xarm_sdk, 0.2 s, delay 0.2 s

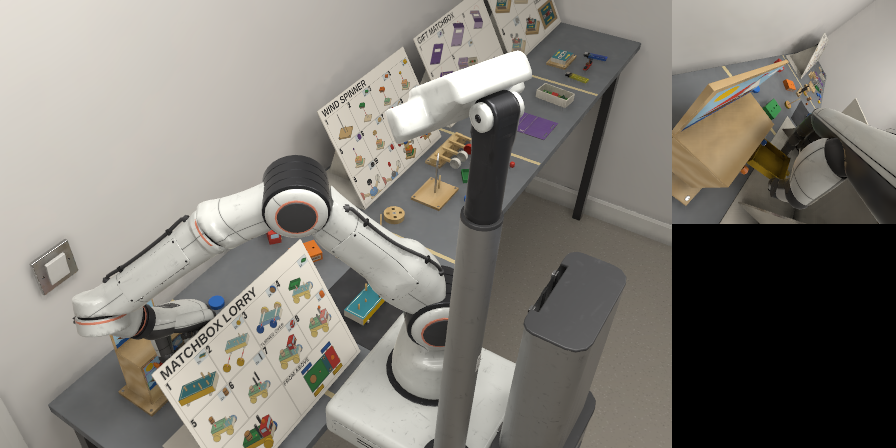R 466 224 114, -31 -3 -95, 9 -100 0, 27, tips 21 34 177, 22 100 178, 9 63 90, -14 61 80, -31 59 73. Base. Camera -308 801 1279, 44 -61 -66, -82 -57 -2
arm.set_servo_cartesian([465.5, 223.8, 113.8, 179.9, 18.2, 5.4])
arm.set_gripper_position(165)
arm.move_thumb(21.5, 33.6, 176.6)
arm.move_index(21.8, 99.6, 178.1)
arm.move_middle(9.2, 63.2, 89.8)
arm.move_ring(-14.2, 60.6, 80.1)
arm.move_little(-31.2, 59.2, 72.8)
base.move(0.0, 0.0, 0.0)

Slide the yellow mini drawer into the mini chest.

arm.set_servo_cartesian([477.2, 223.3, 115.2, 179.7, 17.6, 4.8])
arm.set_gripper_position(72)
arm.move_thumb(22.3, 40.1, 175.4)
arm.move_index(22.5, 92.9, 177.0)
arm.move_middle(9.2, 62.8, 90.0)
arm.move_ring(-14.3, 60.8, 79.7)
arm.move_little(-30.5, 58.8, 73.1)
